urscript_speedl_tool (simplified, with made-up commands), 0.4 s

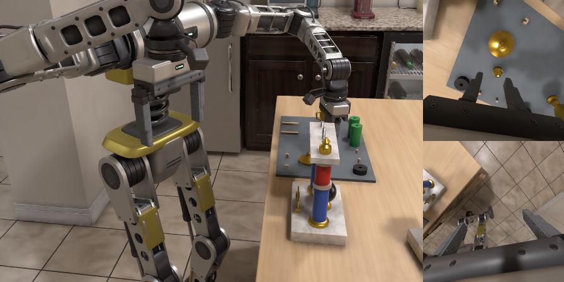R -73 302 676, 0 100 0, -65 0 -76, 110. L 338 577 1180, 0 100 -1, -10 1 99, 42. Camera 668, -1 44 90, 100 3 0

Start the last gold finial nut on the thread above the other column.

right: speedl(in_tool([0.000, 0.000, 0.000, 0.00, 0.00, 0.00]), a=5)
right: rq_move(0)
left: speedl(in_tool([-0.014, 0.024, 0.033, 0.00, 0.00, -0.12]), a=5)
left: rq_move(157)
